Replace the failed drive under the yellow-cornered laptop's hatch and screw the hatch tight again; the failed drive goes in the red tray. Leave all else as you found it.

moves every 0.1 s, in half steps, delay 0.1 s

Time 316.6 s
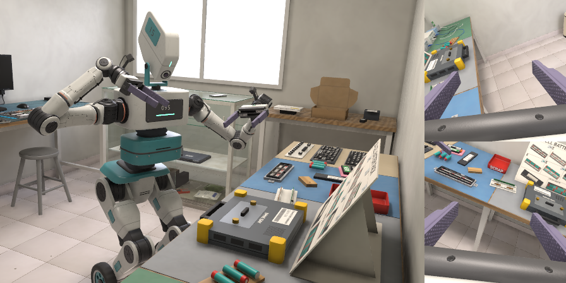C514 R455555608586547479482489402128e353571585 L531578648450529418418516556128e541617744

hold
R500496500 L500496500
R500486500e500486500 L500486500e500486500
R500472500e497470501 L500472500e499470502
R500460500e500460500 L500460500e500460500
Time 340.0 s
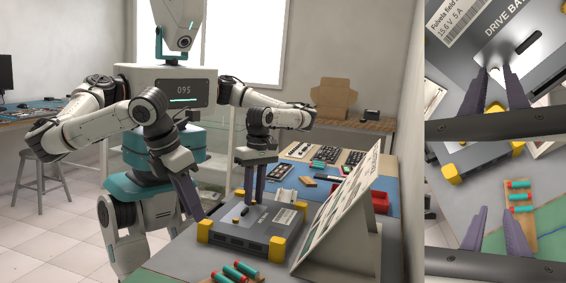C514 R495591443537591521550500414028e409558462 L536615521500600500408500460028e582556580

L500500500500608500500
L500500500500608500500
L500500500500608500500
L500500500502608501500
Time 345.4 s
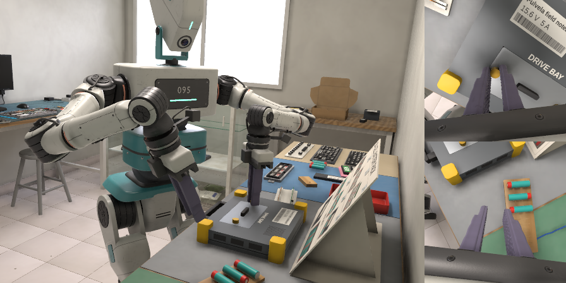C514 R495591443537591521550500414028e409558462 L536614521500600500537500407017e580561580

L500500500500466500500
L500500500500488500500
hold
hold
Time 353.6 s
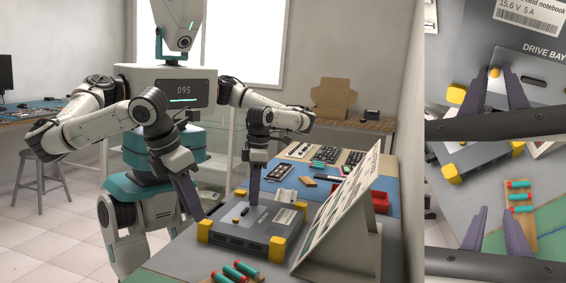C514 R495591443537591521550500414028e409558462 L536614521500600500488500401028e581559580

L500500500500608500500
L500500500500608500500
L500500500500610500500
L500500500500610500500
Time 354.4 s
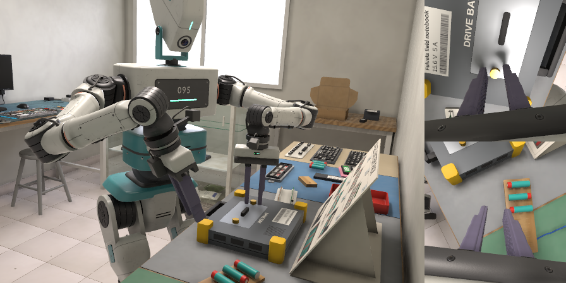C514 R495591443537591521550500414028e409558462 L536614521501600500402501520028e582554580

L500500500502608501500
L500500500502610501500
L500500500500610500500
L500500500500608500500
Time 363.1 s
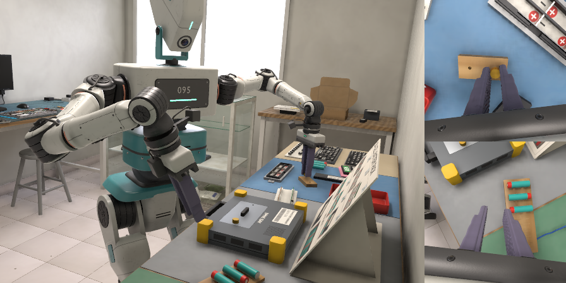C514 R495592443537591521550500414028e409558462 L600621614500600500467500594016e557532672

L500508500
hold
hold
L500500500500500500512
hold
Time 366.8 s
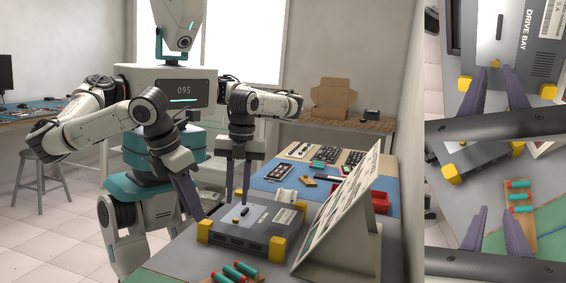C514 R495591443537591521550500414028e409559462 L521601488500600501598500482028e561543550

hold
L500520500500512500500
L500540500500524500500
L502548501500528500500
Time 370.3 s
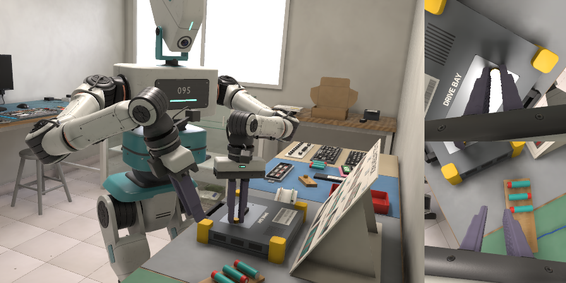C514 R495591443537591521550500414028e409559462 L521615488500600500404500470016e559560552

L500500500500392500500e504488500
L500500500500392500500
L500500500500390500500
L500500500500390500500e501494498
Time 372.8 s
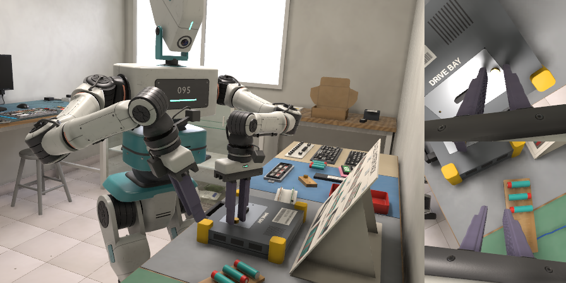C514 R495591443537591521550500414028e409559462 L521615488500600500413500451028e561554551

L500500500500608500500
L500500500500608500500
L500500500500608500500
L500500500502608501500
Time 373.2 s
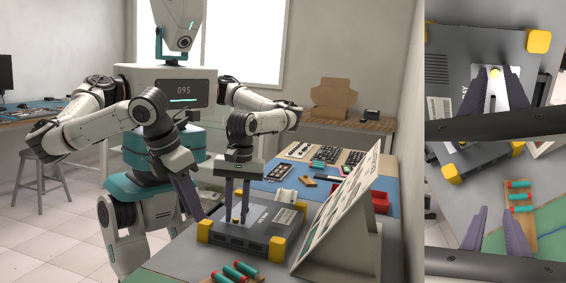C514 R495591443537591521550500414028e409559462 L521615488500600500405500531028e562551551

L500500500500608500500
L500500500500608500500
L500500500500608500500
L500500500500608500500
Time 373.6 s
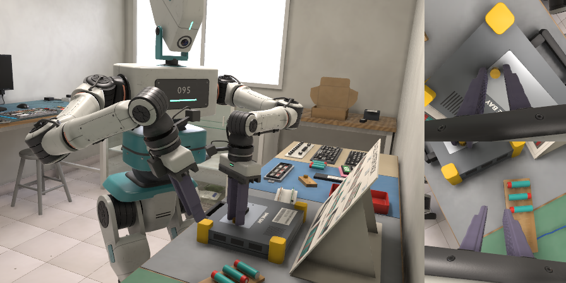C514 R495591443537591521550500414028e409559462 L521615488500600500458500591028e562549551

L500500500500608500500
L500500500500608500500e500500500
L500500500500610500500
L500500500500610500500
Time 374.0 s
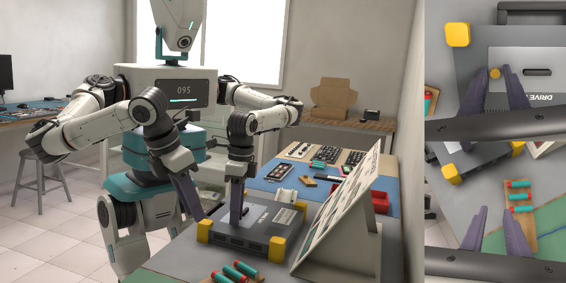C514 R495591443537591521550500414028e409559462 L521615488500600500538501592028e562548551

L500498500501608498500
L500500500501608498500
L500500500500608500500
L500500500500608500500
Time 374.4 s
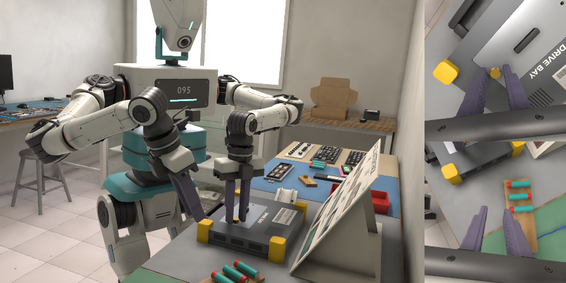C514 R495591443537591521550500414028e409559462 L521615488500600500594500534028e562547551

L500500500500602500484
L500500500500570500500
L500500500500534500500
L500500500
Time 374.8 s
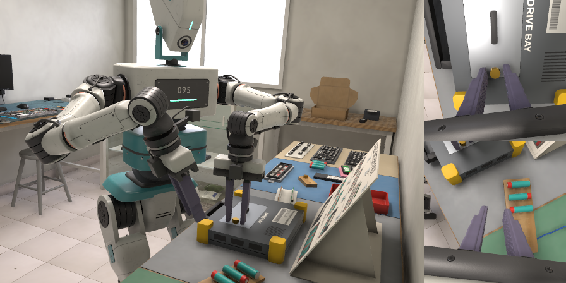C514 R495591443537591521550500414028e409559462 L521615488500600500594500466028e563546551

L500500500500502500500
hold
hold
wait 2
L500500500500454500500
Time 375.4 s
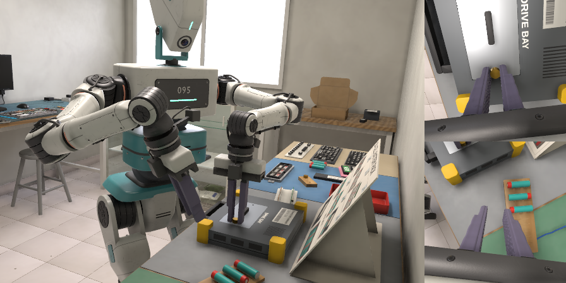C514 R495591443537591521550500414028e409559462 L521615488500600500592500461017e563545551

L500500500500408500500
L500500500500394500500
L500500500500392500500
L500500500500392500500
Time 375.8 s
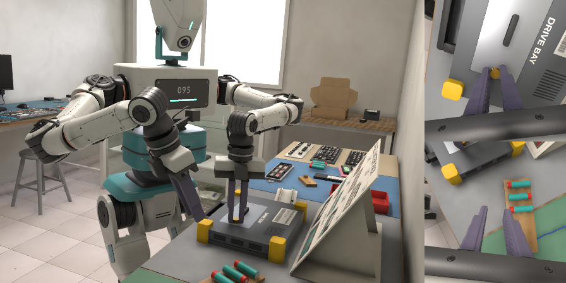C514 R495591443537591521550500414028e409559462 L521615488500600500599500514017e563546551

L500500500500392500500
L500500500500392500500
L500500500500392500500e497512498
L500500500500392500500
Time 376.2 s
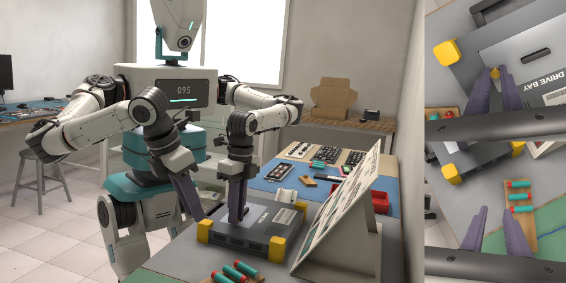C514 R495591443537591521550500414028e409559462 L521615488500600500557500582017e562547551

L500500500500390500500
L500500500500390500500
L500500500500392500500
L500500500500392500500
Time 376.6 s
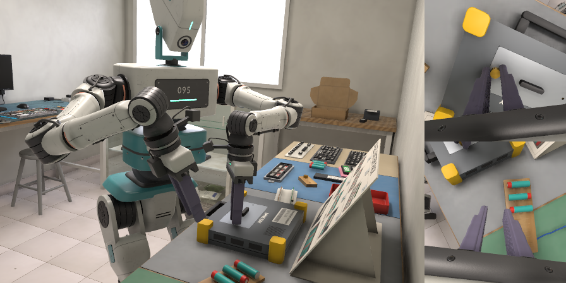C514 R495591443537591521550500414028e409559462 L521615488500600500478500598017e562549551

L500500500500392500500
L500500500500392500500
L500500500500392500500
L500500500500392500500
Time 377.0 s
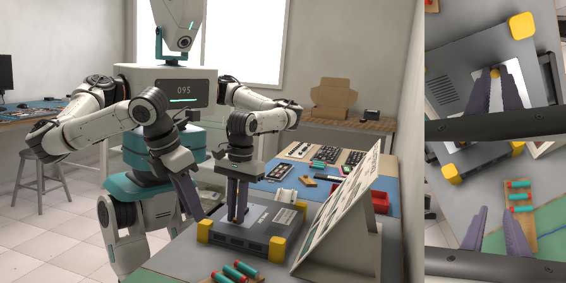C514 R495591443537591521550500414028e409559462 L521615488500600500414500550017e562551551

L500500500500392500500
L500500500500392500500e496516500
L500500500500390500500
L500500500500390500500
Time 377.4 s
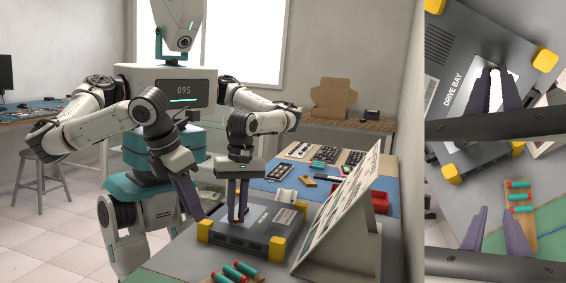C514 R495591443537591521550500414028e409559462 L521615488500600500404500471017e561553551

L500500500500392500500
L500500500500392500500
L500500500500392500500
L500500500500392500500
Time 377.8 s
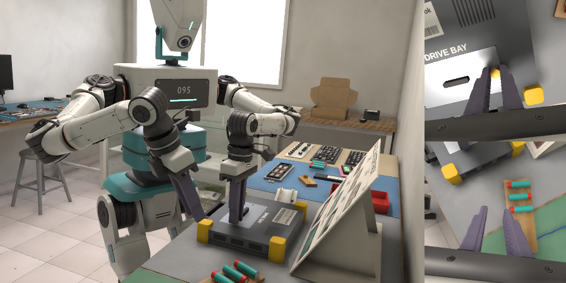C514 R495591443537591521550500414028e409559462 L521615488500600500457500410017e561556551

L500500500500392500500
L500500500500392500500
L500500500500398500511e491520499
L500500500500430500500
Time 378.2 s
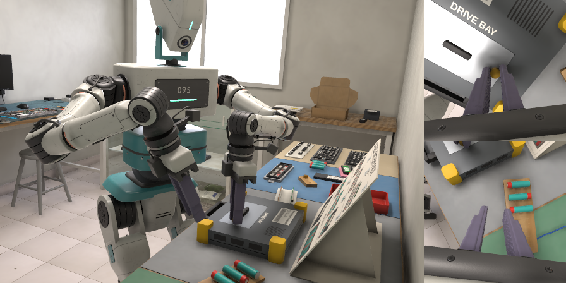C514 R495591443537591521550500414028e409559462 L521615488500600500537500407017e560559552

L500500500500466500500
hold
L500500500500498500500
hold
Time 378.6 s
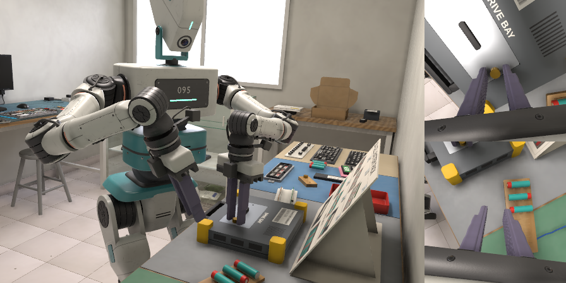C514 R495591443537591521550500414028e409559462 L521615488500600500566500425028e559561552

hold
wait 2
L500500500500546500500
L500500500500592500500
L500500500500606500500
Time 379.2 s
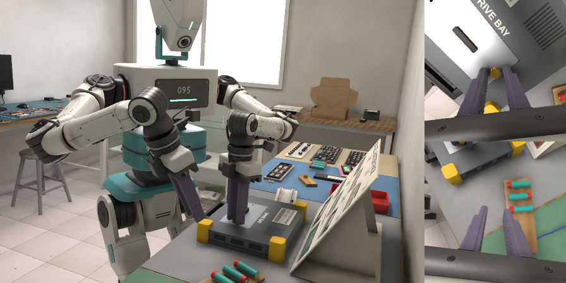C514 R495591443537591521550500414028e409559462 L521615488500600500546500411028e559561552

L500500500500608500500
L500500500500608500500
L503500499500608500500
L500498500500608500500
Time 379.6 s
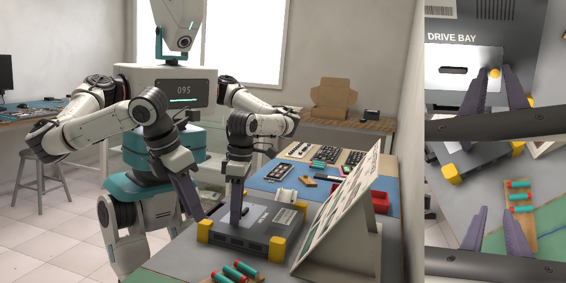C514 R495591443537591521550500414028e409559462 L521615488500600500467500406028e560557551

L500500500500608500500
L500500500500608500500
L500500500500608500500
L500500500500608500500
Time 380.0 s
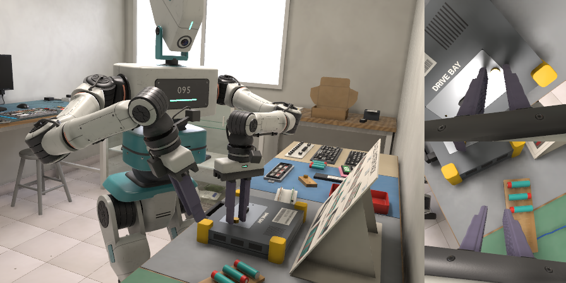C514 R495591443537591521550500414028e409559462 L521615488500600500408500460028e561554551

L500500500500608500500
L500500500500610500500
L500500500500610500500
L500500500500608500500
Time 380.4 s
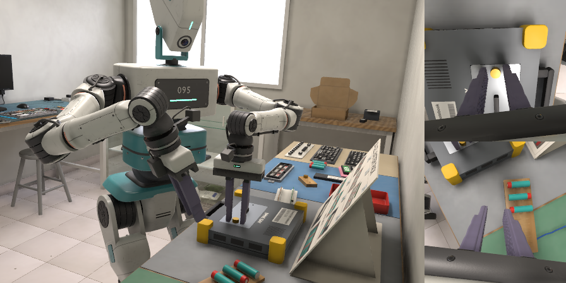C514 R495591443537591521550500414028e409559462 L521615488501600500409501541028e562551551

L500500500502608501500
L500500500502608501500
L498500499500608500500
L500500500500608500500
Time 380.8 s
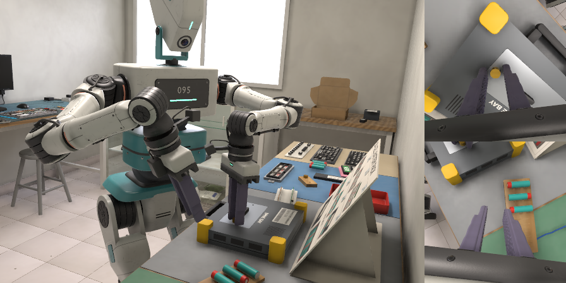C514 R495591443537591521550500414028e409559462 L521615488500600500468500595028e562549551

L500500500500608500500
L500500500500608500500
L500500500500608500500e500502500
L500500500502608501500
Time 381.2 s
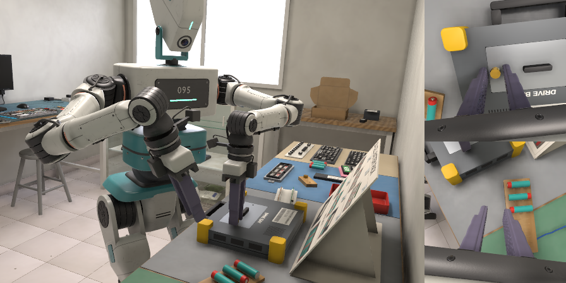C514 R495591443537591521550500414028e409559462 L521615488500600500548500588028e562547551

L500500500502608501500
L500498500500608500500
L500500500500608500500
L500500500500608500500
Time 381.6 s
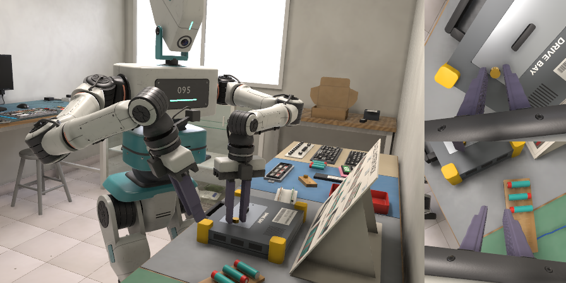C514 R495591443537591521550500414028e409559462 L521614488500600500597500525028e562547551

L500500500500602500484
L500500500500570500500
L500500500500534500500
L500500500500512500500
